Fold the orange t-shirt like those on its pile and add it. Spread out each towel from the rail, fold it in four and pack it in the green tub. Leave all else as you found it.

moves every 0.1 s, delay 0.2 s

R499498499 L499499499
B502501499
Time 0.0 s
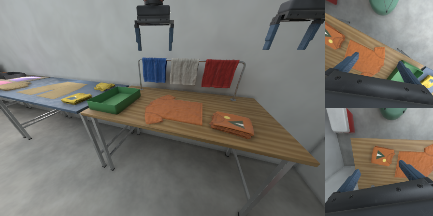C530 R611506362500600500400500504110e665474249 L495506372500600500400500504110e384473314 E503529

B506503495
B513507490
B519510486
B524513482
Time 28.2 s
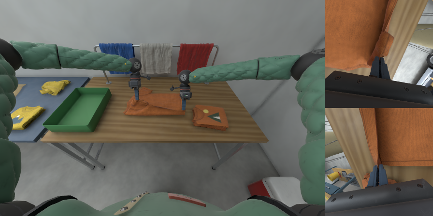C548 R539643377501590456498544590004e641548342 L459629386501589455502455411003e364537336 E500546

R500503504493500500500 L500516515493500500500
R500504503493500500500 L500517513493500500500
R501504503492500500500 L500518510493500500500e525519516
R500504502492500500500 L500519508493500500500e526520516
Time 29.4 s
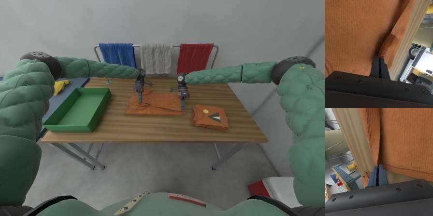C548 R539649380502574433499567574004e632556348 L459649398502574433502433426003e381554348 E500546

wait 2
R500499498 L500500496
R500500496 L500500493
R500501495 L500500491
R500501496 L501500492
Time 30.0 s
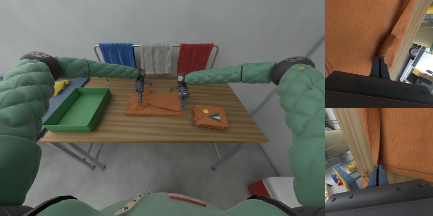C548 R539649380502574433499567574004e632557348 L459649398502575433502433425003e381554347 E500546

R500500497 L501500494
hold
hold
hold
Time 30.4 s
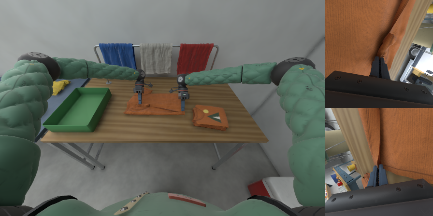C548 R539650379502574433499567574004e632557348 L459649395502575433502433425003e379554347 E500546

R500499499500500500526 L500498499500500500527
hold
hold
hold
hold
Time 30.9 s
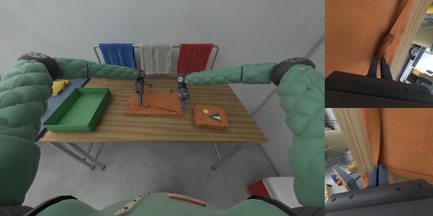C548 R539650379502574433499567574004e632557348 L459649395502575433502433425021e379554347 E500546

hold
hold
hold
hold
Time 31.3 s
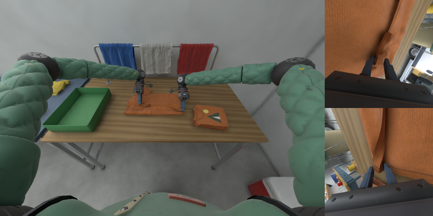C548 R539650379502574433499567574030e632557348 L459649395502574433502433426030e379554347 E500546

hold
R500499500 L500499500
R500498501 L500498502
R500498504 L500498506
R500497508 L500497509
R500496511 L500496512
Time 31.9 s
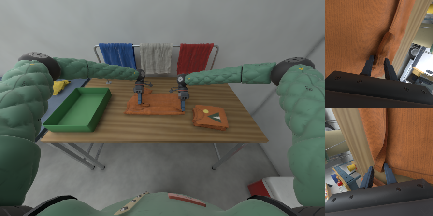C548 R539650380502574433499567574030e632557348 L459649396502574433502433426030e380554347 E500546

R500495512 L499495514
R500493514502500500500 L499493515502500500500
R500491516506500500500 L500491517505500500500
R500487519509500500500 L501487519508500500500
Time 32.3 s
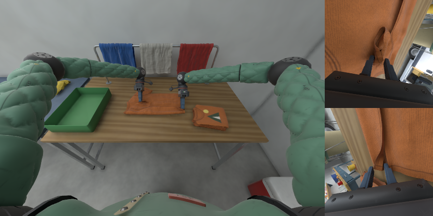C548 R539648385502574433499567574030e630557349 L459648402502575433502433425030e383554348 E500546

R500482523511500500500e491488505 L501482522511500500500
R499480525513500500500 L500479525513500500500
R499480528514500500500 L500480527514500500500
R499486528514500500500 L501485529514500500500
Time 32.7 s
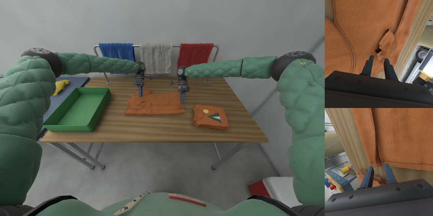C548 R539643394502583444498556583030e629552349 L459642411502583444502444417030e383550349 E500546

R499492528514500500500 L501492529514500500500e513496506
R500498528515500500500 L501497529515500501500e513498506
R500500528516500500500 L500500530516500501500e513499506
R500502527515500500500 L500503530516500500500
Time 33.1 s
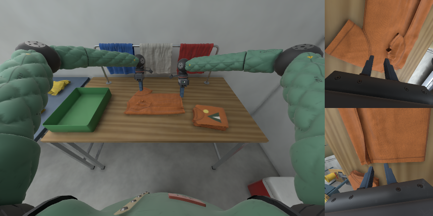C548 R538638407501593462498538593030e629546349 L459638424501593462502462407030e384545349 E500546

R499503528515500500500 L500504532516500500500
R499506527515500500500 L500506531515500500500
R499508524514500500500e490504506 L500509528514500500500
R499508520511500500500 L500509523511500500500
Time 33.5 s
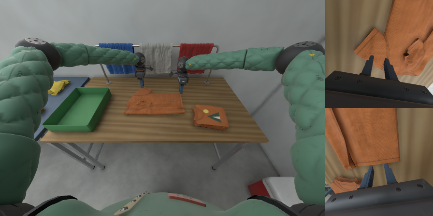C548 R537639420501599484498516599030e629544349 L459639438500599485503485401030e386542349 E500546

R499505515508499500500 L500506516508500500500
R500504507505500500500 L500503509505500500500
R500500502 L500500503
R500498499501500500500
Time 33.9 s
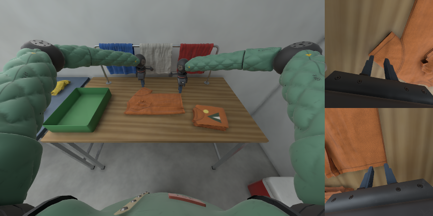C548 R537644428501600499497501600030e627544350 L459643448500600499503499400030e388544350 E500546

R500498499
hold
hold
R500501499 L500501499
R500505499 L500504499
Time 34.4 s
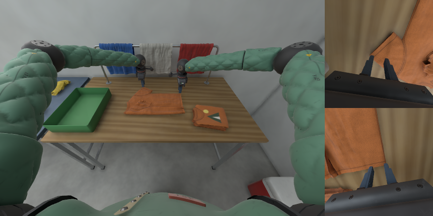C548 R537644429501600500498500600030e627545350 L459644448500600500503500400030e388545350 E500546

R500508499 L500508499
R500509500 L501510499
R500510500 L501510499
R500510499 L500510500
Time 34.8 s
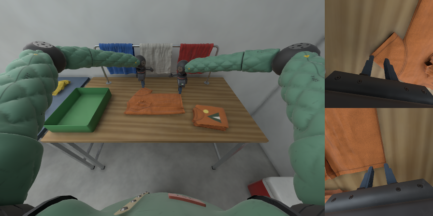C548 R537646429501600500498500600030e627546350 L459646448500600500503500400030e388546351 E500546

R500509499 L499509499
R500507499 L499507499
R500505499 L500504500
R500503499 L500503499
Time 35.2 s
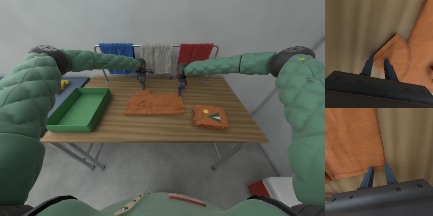C548 R537651429501600500498500600030e626549350 L459651448500600500503500400030e389549351 E500546

L500501499
hold
hold
hold
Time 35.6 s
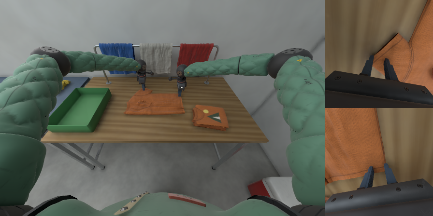C548 R537653429501600500498500600030e626550351 L459653449500600500503500400030e390550352 E500546

hold
hold
L500498498
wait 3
R500499499
R500500499 L499500499
R500501499 L499501499
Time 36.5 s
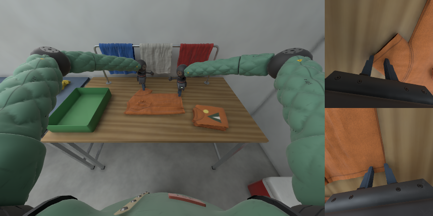C548 R537653429501600500498500600030e626550351 L459653449500600500503500400030e390550352 E500546

R500502499 L500502499
R500502499 L500502499
R500502499
R500503500
